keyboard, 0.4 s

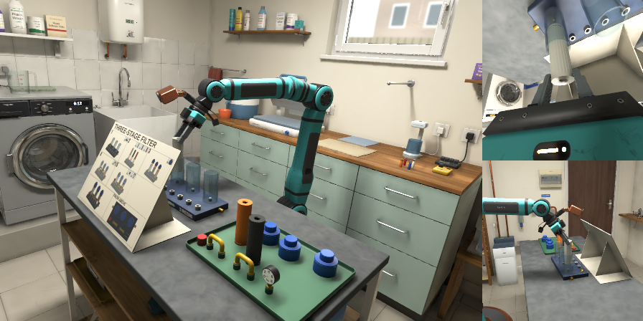R -214 308 1146, -49 82 -29, 50 -1 -86, 40. Base. Camera 1378, 2 31 95, 100 -7 0

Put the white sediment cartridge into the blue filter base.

> d1 f30 x10
